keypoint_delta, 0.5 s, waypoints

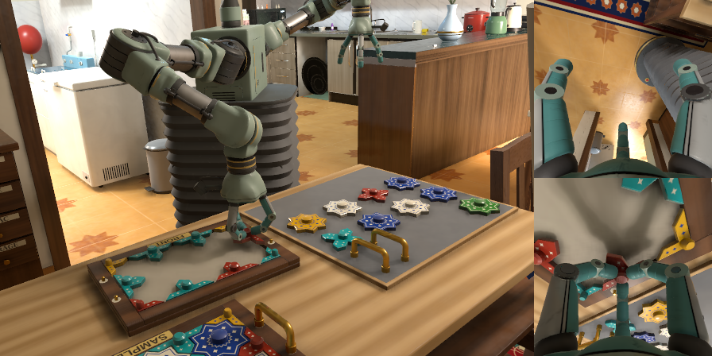R -70 468 929, 0 100 0, 48 0 88, 15, tips 0 -17 132, 13 6 131, -14 7 132. L 318 208 1719, 0 100 0, -17 0 -99, 142, tips 0 82 147, 71 -41 147, -71 -41 147. Base. Camera 507, -2 34 94, 100 6 0

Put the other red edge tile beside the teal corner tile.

R502512503507500513493501486t500504498i497498499m505495496 L500500500500500500500500500 B500500500
